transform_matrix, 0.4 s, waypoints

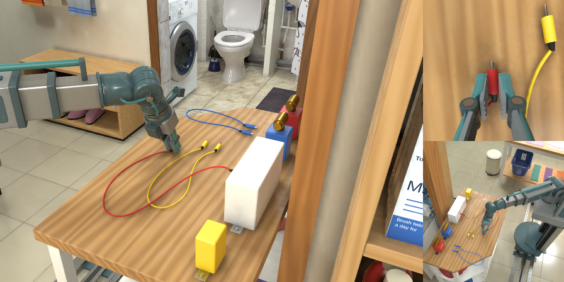R 485 483 19, 4 42 -91, 100 -8 1, 11. Base. Camera 946 -308 575, -34 79 -51, 91 41 2
matrix: 0.075 0.996 0.040 0.485 0.904 -0.085 0.418 0.483 0.420 0.005 -0.908 0.019; gripper: 0.011
base: 0.000 0.000 0.000

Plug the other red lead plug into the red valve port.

matrix: 0.201 0.975 0.098 0.504 0.885 -0.223 0.410 0.508 0.421 0.005 -0.907 0.063; gripper: 0.000
